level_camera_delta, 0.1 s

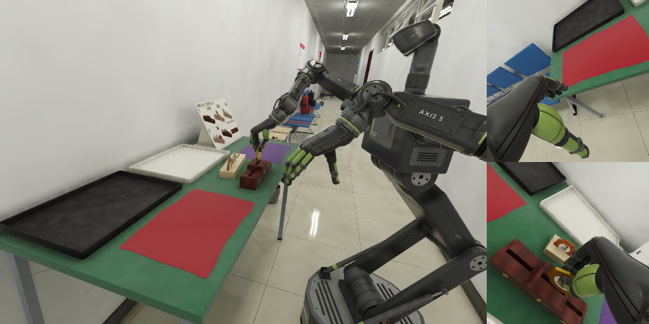R 83 315 1077, 0 100 1, -99 -1 16, 0, tips 16 38 124, 20 55 125, 4 51 126, -13 48 122, -27 50 110. L 179 237 578, 0 100 0, 100 0 -1, 96, tips 15 12 123, 21 -106 124, 4 -106 125, -13 -107 122, -28 -104 102. Base. Camera 1235, 2 33 94, 100 -6 0

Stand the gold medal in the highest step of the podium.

R499502500501495500499t500519492i500490496m501492496r501498499l500500500 L500500500500500500500
